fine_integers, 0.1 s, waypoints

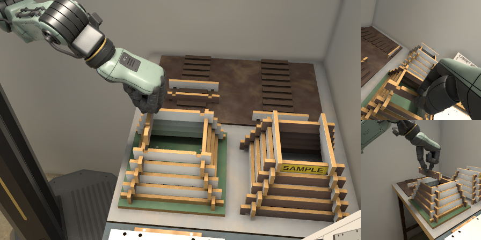R 289 -267 221, 5 -1 -100, 86 -51 5, 0, tips 19 46 148, 22 69 150, 8 54 77, -13 51 68. Base. Camera 160 -864 818, 22 65 -73, 94 -34 -2
28870,-26682,22099,26967,15358,649,0,1928,4584,14846,2179,6883,14970,829,5353,7660,-1330,5089,6810,0,0,0

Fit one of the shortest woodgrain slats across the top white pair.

28181,-27129,20379,27046,15287,389,92,2038,5508,14573,2355,6015,14677,824,5301,7676,-1325,5002,6940,5,6,7
